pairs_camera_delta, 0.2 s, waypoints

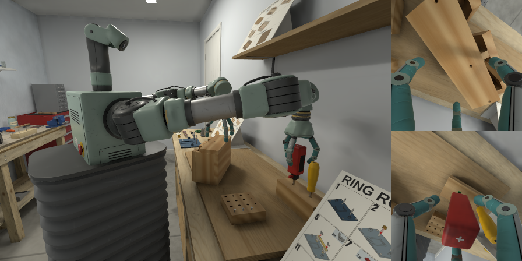R 376 106 712, 1 97 22, 20 22 -96, 75, tips 0 -46 147, 39 23 146, -39 22 147. L 130 25 951, 3 98 22, -93 -6 37, 133, tips 0 75 146, 64 -38 146, -65 -37 146. Base. Camera 462, -1 -97 -22

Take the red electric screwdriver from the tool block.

R: position x=+0 y=+34 z=+8 rotation rx=+0.2 ry=+0.1 rz=-0.1 grip=+1 thumb thumb_x=+0 thumb_y=+0 thumb_z=+0 index index_x=+0 index_y=+0 index_z=+0 middle middle_x=+0 middle_y=+0 middle_z=+0 | L: position x=+0 y=+0 z=+0 grip=+1 index index_x=+0 index_y=-1 index_z=+0 middle middle_x=+0 middle_y=+0 middle_z=+0 | base forward=+0 left=+0 turn_left=+0.0
